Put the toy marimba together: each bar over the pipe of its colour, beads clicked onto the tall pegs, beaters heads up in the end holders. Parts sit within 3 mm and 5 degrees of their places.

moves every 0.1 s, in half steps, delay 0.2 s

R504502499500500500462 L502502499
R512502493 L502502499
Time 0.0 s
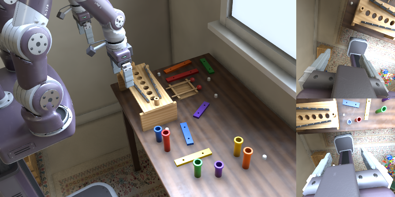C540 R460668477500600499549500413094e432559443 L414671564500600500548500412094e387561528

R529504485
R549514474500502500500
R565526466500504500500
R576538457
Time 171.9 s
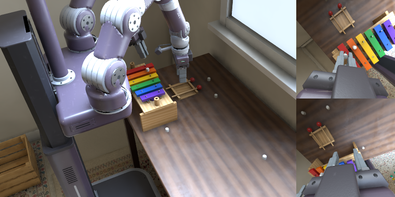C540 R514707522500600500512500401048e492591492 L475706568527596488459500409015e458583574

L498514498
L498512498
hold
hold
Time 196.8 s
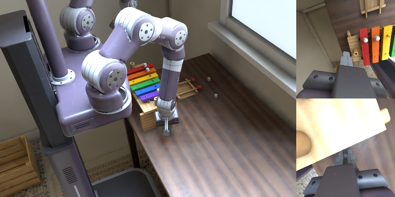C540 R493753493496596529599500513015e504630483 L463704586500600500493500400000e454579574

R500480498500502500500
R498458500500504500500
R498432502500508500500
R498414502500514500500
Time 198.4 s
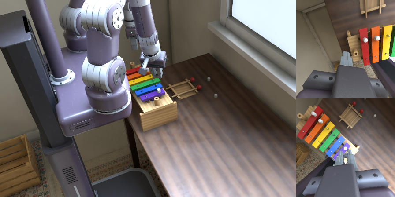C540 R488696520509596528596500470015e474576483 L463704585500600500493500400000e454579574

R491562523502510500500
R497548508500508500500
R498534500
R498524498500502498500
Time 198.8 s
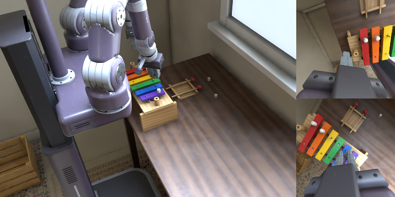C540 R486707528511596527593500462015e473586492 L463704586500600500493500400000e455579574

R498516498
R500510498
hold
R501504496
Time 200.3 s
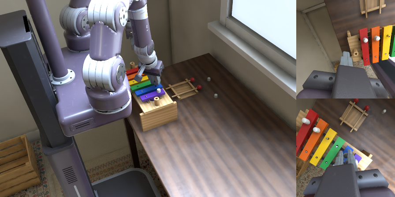C540 R486715528512596527592500461015e473593497 L463704586500600500493500400000e455579574

R500514498
R500512498
hold
hold
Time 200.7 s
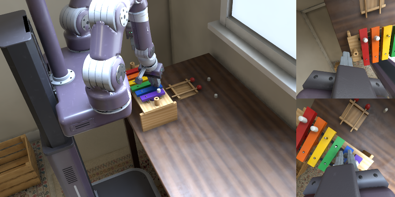C540 R486717528512595527592500461015e474595497 L463704585500600500493500400000e455579574

R498502498500500500510
R498500498498500502508
R500496498489500505500
R501492496481500507500
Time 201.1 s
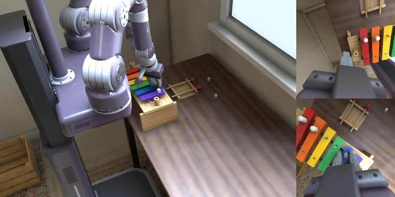C540 R486717528511596527592500461023e474595497 L463704586500600500493500400000e455579574

R499490496481500507500e510478528 Le499496496
R492494497483500508500
R493496495485500508500
R499496494483500506500
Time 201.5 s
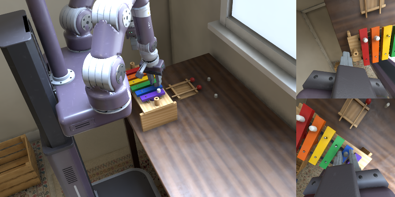C540 R486715528506599515592500461023e476592502 L463704586500600500493500400000e454579574

R501492492477500507500
R501494494481500505500
R499496496
hold
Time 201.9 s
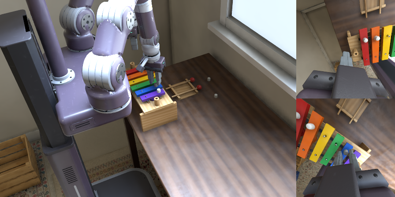C540 R486714527500600501592500461023e477591503 L463704585500600500493500400000e454579574

R498502498500500500500
hold
R498502498500500500477
hold
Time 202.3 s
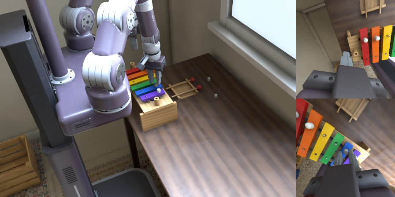C540 R485714527500600500592500461023e477591503 L463704585500600500493500400000e454579574

hold
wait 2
R500504498
R500510498
R500512498
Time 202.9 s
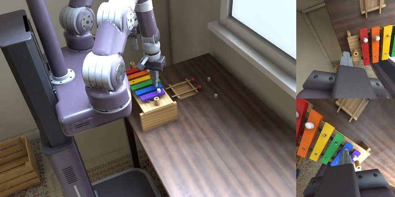C540 R485714527500600500592500461000e477591503 L463704586500600500493500400000e454579574

hold
R498506498
hold
hold
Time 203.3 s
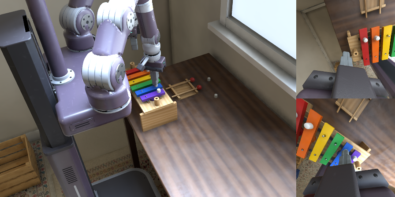C540 R486715527500600500592500461000e477592504 L463704585500600500493500400000e454579574

R498510498
R498516498
R498522498
R498528498
R498528498
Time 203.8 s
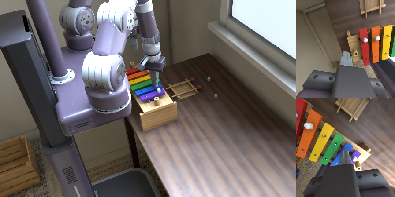C540 R486715527500600500592500461000e477593504 L463704585500600500493500400000e455579574

hold
R498522498
R498510498
R498506498
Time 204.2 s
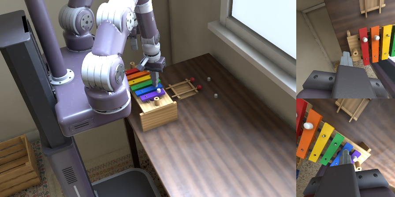C540 R485715527501600500592499461000e477593504 L463704585500600500493500400000e455579574

R498504498
hold
hold
L497500495
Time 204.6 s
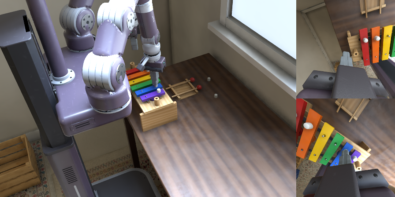C540 R485715527500600500592500461000e477592504 L463704586500600500493500400000e454579574

R498494498 L488498482
R498482498 L474494466
R498464498e497484494 L463490448e480482473
R498452498 L452488435
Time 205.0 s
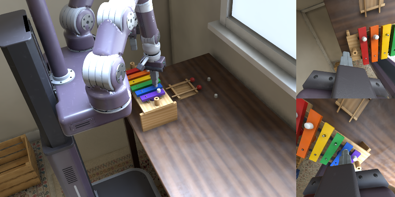C540 R485713527500600500592500461000e476591503 L461703583500600500493500400000e454577573

R499466496 L449492430
L452496437
L466506453
L478512469
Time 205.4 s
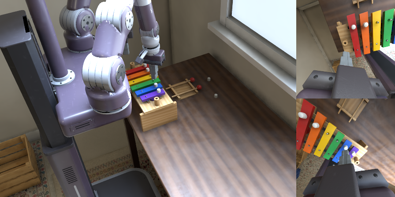C540 R485706526500600500592500462000e475586500 L451701570500600500493500400000e450575569

L488510482
hold
hold
hold
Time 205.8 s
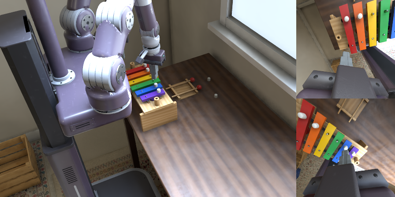C540 R486706527500600500592500461000e475586500 L448703566500600500493500400000e451576570

hold
hold
hold
L501502496
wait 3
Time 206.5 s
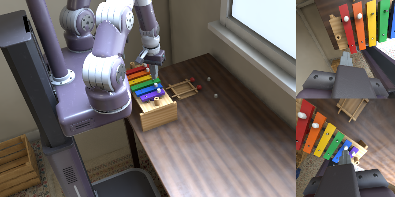C540 R486706527500600500592500461000e475586500 L448703565500600500493500400000e451576570

B499500499
B497501494
R498502498 B495503487
B491506479
B488508471
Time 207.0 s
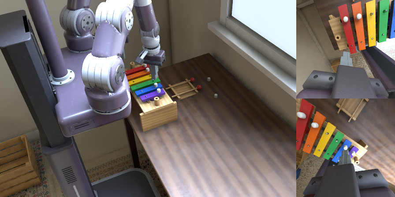C540 R485707526500600500592500460000e475586499 L449703565500600500491500400000e452576569

B485509464
B482510457
B479512450
B477514444
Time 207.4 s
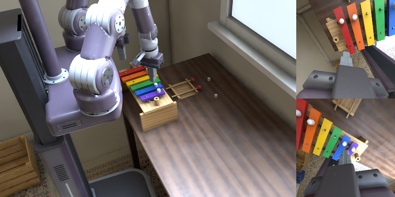C540 R483707521500600500587500451000e470586495 L450703563500600500481500402000e454576567

B475516438
B473518434
B471519429
B469520424
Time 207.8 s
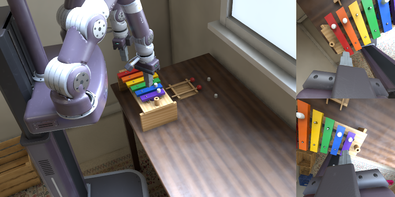C540 R478707512500600500577500436000e460586489 L453703559500600500464500407000e457576563

B467521420
B466522417
B466523416
B465524414
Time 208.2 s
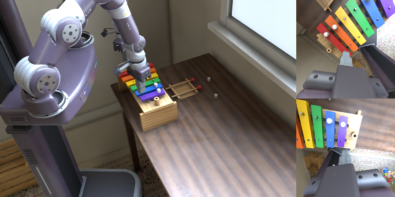C540 R469707502500600500561500420000e446586484 L456703554500600500444500417000e460576556

B465524413
B465524412
B465523413
B465523414
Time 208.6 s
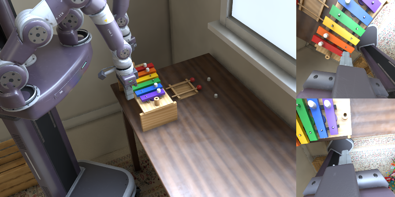C540 R455706494501600500539500408000e431586482 L456702547500600500425500434000e462576549

B467522417
B467522418
B468521421
B469520425
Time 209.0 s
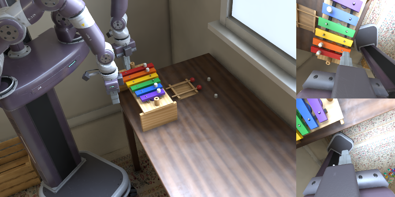C540 R443706490500600500515500401000e416587484 L456702541500600500411500454000e462577541

B472519430
B474518434
B476516440
L497502501 B478514446
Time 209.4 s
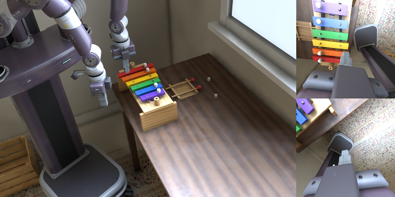C540 R431706488500600500494500400000e403586489 L455702536500600500403500474000e460576535

B480512452
B483510459
B485507467
B488506474
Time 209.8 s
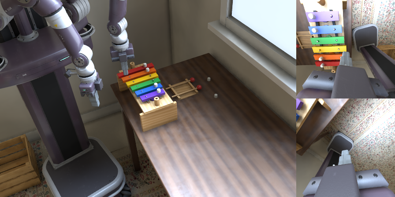C540 R423706489500600500480500402000e395586493 L454702533500600500401500488000e458576531

B492504481
B496503488
B497501495
B492501498
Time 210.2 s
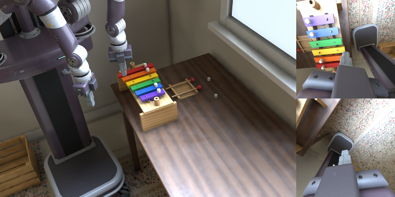C540 R419706490500600500474500403000e392586496 L453703532500600500400500494000e457576529

B481502497
B468504493
B457505491
B448506489
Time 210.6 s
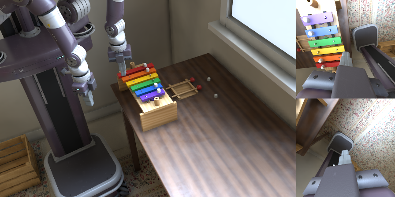C540 R417707494500600500473500404000e388586502 L450703536500600500400500495000e455576535

B440508487
B436509485
B434509485
B434508486
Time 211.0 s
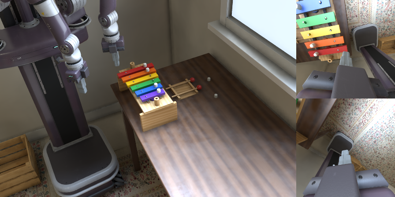C540 R405706518500600499470499405000e378586523 L440702559500600499400500499000e445576553

B436508486
B441508487
B449507488
B457505491
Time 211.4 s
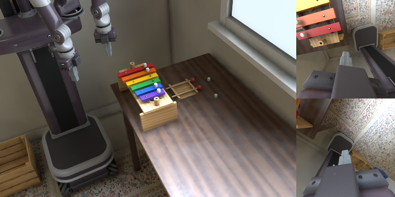C540 R394707540500600500465500406000e367587546 L431703578500600500400500503000e435576574

B468504493
B480502496
B492502498
B499504498
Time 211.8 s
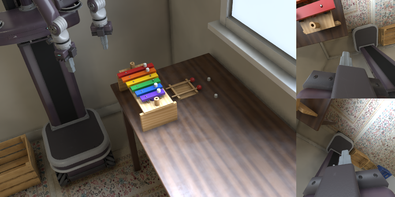C540 R388706553500600499464500407000e362587559 L426702591500600499400500505000e430576585

B501511497
B500518495
B499526492
B498534490
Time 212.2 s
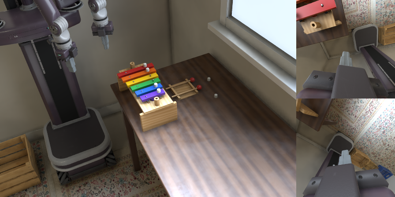C540 R391707553500600500463500407000e365587561 L429702591500600500400500506000e434576587

B498541488
B499546486
B499551484
B499556483
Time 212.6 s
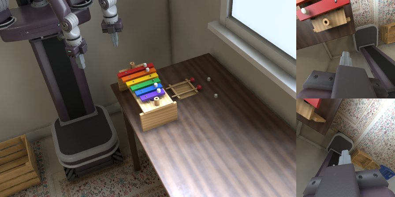C540 R404706559500600500460500409000e378587567 L443702595500600500400500509000e447576590

B499561482
B499565481
B499567480
B499569479
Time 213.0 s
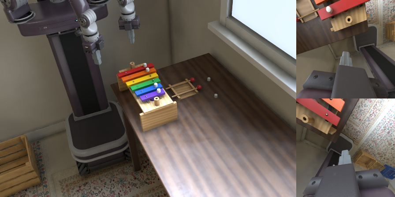C540 R424706565500600500455500411000e398587575 L465702599500600500401500515000e469576594

B498570479
B498570479
B499569480
B499567480
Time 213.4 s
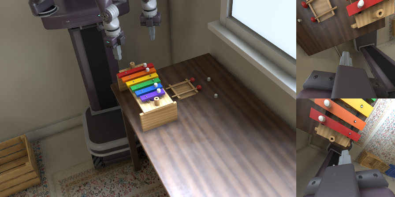C540 R448706572500600500449500414000e423587583 L491702603500600500402500521000e494576598

B499565481
B499562481
B499558483
B498554484
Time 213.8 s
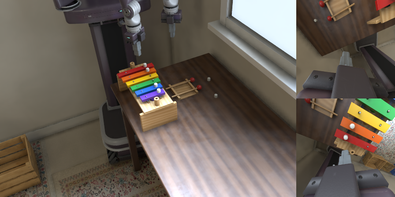C540 R471706576500600500445500417000e446587589 L516702605500600500403500526000e518576600

B499549486
B499542487
B499536489
B499529491
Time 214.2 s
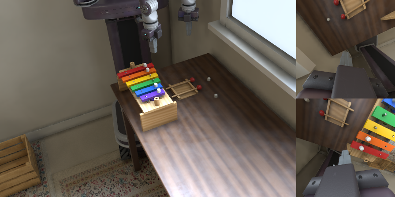C540 R488706579500600500441500419000e464587592 L534702606500600500405500530000e536576600

B499522493
B500514496
B500507498
hold
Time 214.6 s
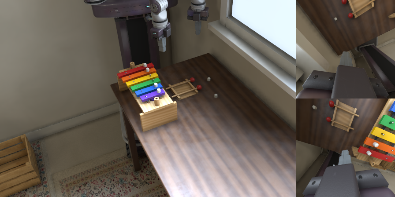C540 R496706580500600500439500420000e472587594 L543703606500600500405500532000e545576600

hold
hold
hold
hold
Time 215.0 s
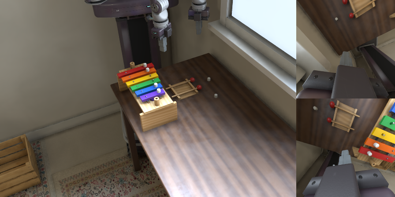C540 R496706580500600500439500420000e473587594 L543702606500600500405500532000e545576600

hold
hold
hold
R481500492 L497484494500498500536
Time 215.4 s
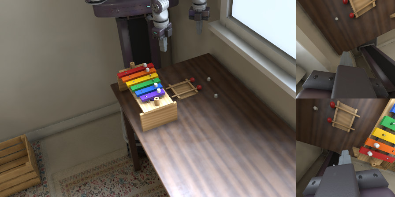C540 R496706580500600500439500420000e473587594 L543702606500600500405500532000e545576600

R460500485 L500466486e477458543
R437498479e486484504 L505466461500496500500e465460540
R420496473e462472484 L513478436502496500500e469478524
R409494466e451470480 L518506417502494500500e485506496
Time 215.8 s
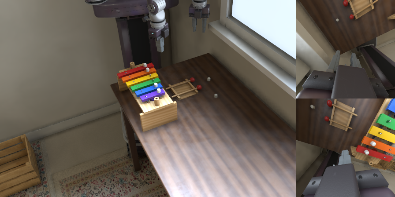C540 R489706578500600500439500420000e469585591 L543697603500600499405500531036e540571604

R403496465 L520534411502492500500
R399496464 L517552407500494500500
R399496464 L515558410498494500500
R397496466 L514564416498494498500
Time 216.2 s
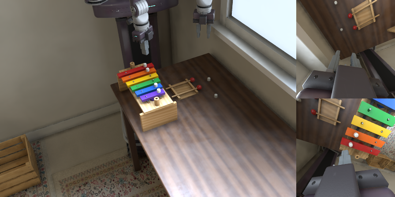C540 R470704571501600500439500420000e457581584 L547701585500600501404500526036e539577597

R396496468 L514566418498492498500
R395498466 L514568418498492500500
R399500466 L514572418498494500500
R414504470 L515574420500494500500
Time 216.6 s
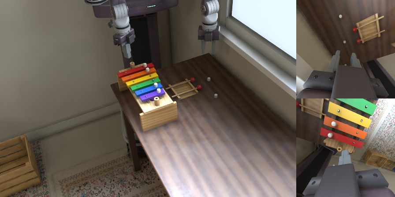C540 R449703565501600500439501420000e442579578 L551714569500600501402500521036e542592585

R431506476 L515576422498494498500
R452508484 L515578424498494498500
R469510490 L516578428498494500500
R483510492 L513570438498494500500
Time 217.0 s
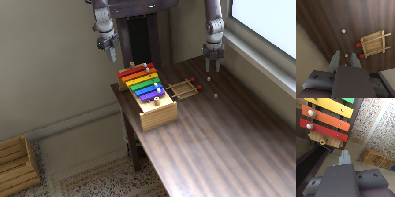C540 R434703561501600500439501420000e431579574 L554729553500600501401500517036e543609576

R493506495 L508558453498494500500
L504542467
L504528479
L503516488
